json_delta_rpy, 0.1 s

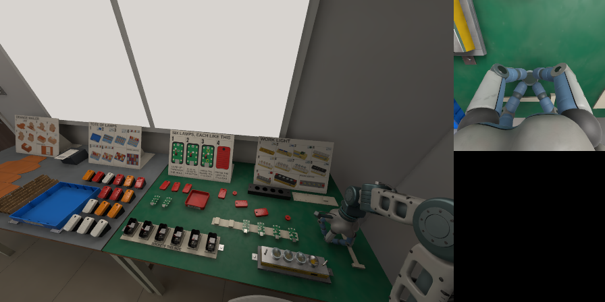R 420 -218 33, 0 0 -100, 69 -72 0, 23, tips 0 -20 157, 22 0 157, 0 22 157, -20 0 157. Base. Camera 27 176 711, 81 13 -57, 15 -99 0

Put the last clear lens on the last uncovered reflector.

{"arm": {"position": {"x": -4.6, "y": 4.6, "z": 14.9}, "grip": 0.05}}
